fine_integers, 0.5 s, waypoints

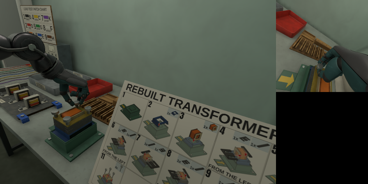R 738 -86 134, 0 0 -100, 96 -26 0, 13, tips 13 33 121, 24 61 123, 6 61 123, -8 30 73, -16 31 63. Base. Camera 463 -506 402, 79 45 -42, 53 -84 8
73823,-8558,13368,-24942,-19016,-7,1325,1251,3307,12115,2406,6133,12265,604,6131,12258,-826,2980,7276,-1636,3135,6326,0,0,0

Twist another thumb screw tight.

74069,-8239,13213,-29688,-10192,88,0,2123,5719,11040,2107,4849,11945,525,4740,11578,-815,2786,6550,-1644,3114,5815,10,-2,-2
